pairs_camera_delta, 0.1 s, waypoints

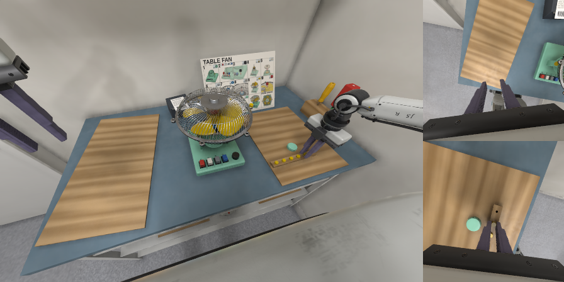R 406 53 608, 0 65 76, 40 70 -59, 13. L -344 -4 292, 0 65 76, 81 -45 38, 39. Base. Head -15 50. Camera 534, 0 -65 -76

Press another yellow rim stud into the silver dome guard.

R: position x=-30 y=-38 z=-44 rotation rx=+0.3 ry=-6.3 rz=-7.3 grip=-13 | L: position x=+0 y=+0 z=-1 | base forward=+0 left=+0 turn_left=+0.0 | head pan=+0.1 tilt=+0.0
